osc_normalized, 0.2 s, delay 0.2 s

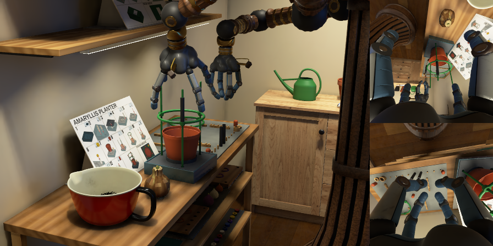R 488 54 273, 0 1 -100, 71 70 1, 34, tips 0 -27 179, 27 0 179, 0 27 179, -27 0 179. L 404 560 399, 13 -37 -92, 46 85 -28, 195, tips 0 110 179, 110 0 179, 0 -110 179, -110 0 179. Base. Camera -415 1949 775, 48 -83 -29, -86 -50 0

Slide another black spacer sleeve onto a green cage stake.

[0.082, -0.177, -0.204, 0.006, 0.004, 0.065, 0.65, 0.000, 0.000, 0.000, 0.000, 0.000, 0.000, 0.000, 0.000, 0.000, 0.000, 0.000, 0.000, 0.000, 0.000, 0.000, 0.000, 0.000, 0.000, -1.00, 0.000, 0.000, 0.000, 0.000, 0.000, 0.000, 0.000, 0.000, 0.000, 0.000, 0.000, 0.000, 0.000, 0.000, 0.000]
